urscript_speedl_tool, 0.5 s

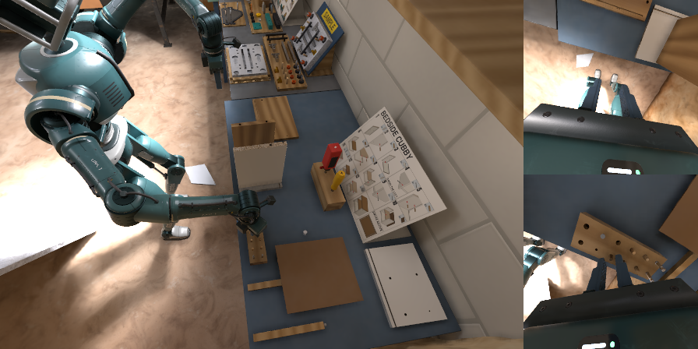R -34 824 289, 0 100 -2, 76 -1 -65, 18. L -161 600 798, -1 100 0, 18 1 -98, 34. Base. Camera 1712, 1 85 53, 100 -1 0

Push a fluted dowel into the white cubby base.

speedl(in_tool([0.000, 0.001, 0.026, 0.00, 0.00, 0.00]), a=5) # right
rq_move(214) # right
speedl(in_tool([0.000, 0.000, 0.000, 0.00, 0.00, 0.00]), a=5) # left
rq_move(177) # left
set_base([0.000, 0.000, 0.000])
